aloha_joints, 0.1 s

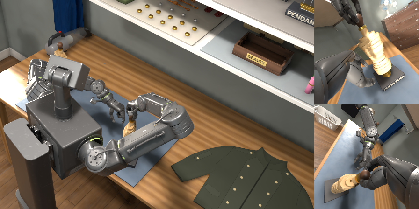R joints 126 26 -127 119 114 -23 -4, 409 15 318, 1 -1 -100, 19 98 -1, 24, tips 12 23 104, 20 59 105, 5 60 105, -8 34 50, -18 33 46. L joints 45 64 -68 117 98 -35 -25, 413 119 189, -9 -35 -93, -49 83 -26, 23, tips 12 -15 104, 13 -64 105, 5 -37 62, -9 -34 55, -18 -34 49. Torso joints 803. Base. Camera -422 -878 1596, 53 48 -70, 74 -66 11
[0.791, 1.112, -1.184, 2.045, 1.713, -0.606, -0.432, 0.28, 0.012, -0.015, 0.104, 0.013, -0.064, 0.105, 0.005, -0.037, 0.062, -0.009, -0.034, 0.055, -0.018, -0.034, 0.049, 2.194, 0.450, -2.222, 2.078, 1.981, -0.404, -0.068, 0.29, 0.012, 0.023, 0.104, 0.020, 0.059, 0.105, 0.005, 0.060, 0.105, -0.008, 0.034, 0.050, -0.018, 0.033, 0.046, 0.803, 0.000, 0.000, 0.000]

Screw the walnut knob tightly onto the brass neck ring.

[0.794, 1.110, -1.184, 2.044, 1.710, -0.608, -0.427, 0.28, 0.012, -0.015, 0.104, 0.013, -0.064, 0.105, 0.005, -0.037, 0.062, -0.009, -0.034, 0.055, -0.018, -0.034, 0.048, 2.204, 0.456, -2.229, 2.094, 1.917, -0.387, 0.037, 0.13, 0.013, 0.025, 0.103, 0.020, 0.059, 0.105, 0.005, 0.060, 0.105, -0.008, 0.034, 0.052, -0.017, 0.033, 0.046, 0.802, 0.000, 0.000, 0.000]
